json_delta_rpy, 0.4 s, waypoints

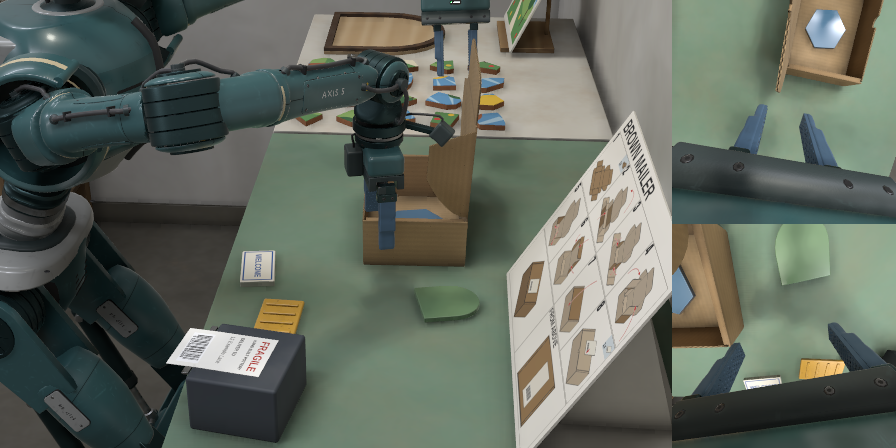R 492 -177 118, 1 0 -100, 24 -97 0, 100. L 595 223 195, 6 -34 -94, -100 -2 -5, 40. Base. Camera 564 -1488 814, -9 88 -47, 100 9 -1

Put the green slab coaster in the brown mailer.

{"right": {"position": {"x": 87.2, "y": -8.9, "z": -31.0}, "rotation": {"roll": -0.1, "pitch": 0.1, "yaw": 0.9}}, "left": {"position": {"x": 0.2, "y": 0.2, "z": -0.2}}, "base": {"forward": 0.0, "left": -0.1, "turn_left": 0.0}}
